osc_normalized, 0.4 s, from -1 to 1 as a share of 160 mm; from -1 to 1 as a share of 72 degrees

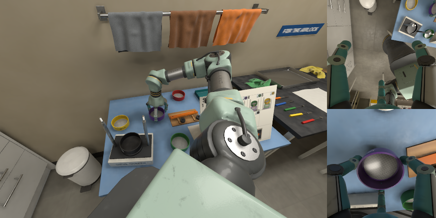R 407 -461 850, 0 0 -100, -100 -5 0, 93, tips 0 -57 147, 46 27 147, -46 26 147. L 477 69 1380, 0 0 -100, 0 -100 0, 142, tips 0 82 147, 71 -41 147, -71 -41 147. Base. Head -54 44. Camera 74 -70 1389, 42 -58 -70, -81 -59 0

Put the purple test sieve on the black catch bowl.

[0.028, 0.135, 0.476, 0.001, -0.003, 0.013, -0.10, 0.000, 0.000, 0.000, 0.000, 0.000, 0.000, 0.000, 0.000, 0.000, -0.002, 0.000, 0.001, 0.000, 0.000, 0.000, -1.00, 0.000, 0.000, 0.000, 0.000, 0.000, 0.000, 0.000, 0.000, 0.000, 0.000, 0.000, 0.000, 0.000, 0.000]
